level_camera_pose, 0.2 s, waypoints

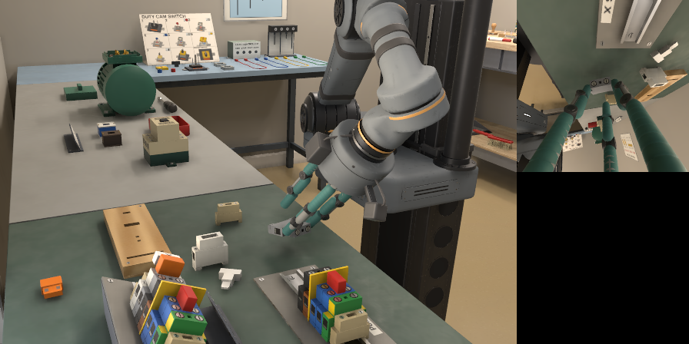R 68 370 789, -45 78 44, -41 26 -87, 47. Base. Camera 437, 0 35 94, 100 -1 0
R517592447455578544459526413047 B500500500

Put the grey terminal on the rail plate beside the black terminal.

R517590438472595515458502409033
